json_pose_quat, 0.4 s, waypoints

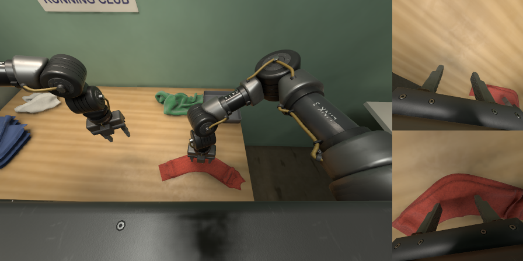R 364 -23 886, -1 0 -100, -10 -99 0, 70. L 420 318 1008, 0 -1 -100, 35 -94 1, 59. Base. Head 0 57. Camera 120 0 1518, 54 0 -84, 0 -100 0
{"right": {"position": [0.364, -0.023, 0.886], "rotation": [0.001, -0.999, 0.050, 0.003], "gripper": 0.070}, "left": {"position": [0.420, 0.318, 1.008], "rotation": [0.003, 0.984, 0.177, -0.003], "gripper": 0.059}, "base": [0.000, 0.000, 0.000], "head": [-0.002, 0.999]}

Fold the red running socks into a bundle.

{"right": {"position": [0.363, -0.022, 0.870]}}
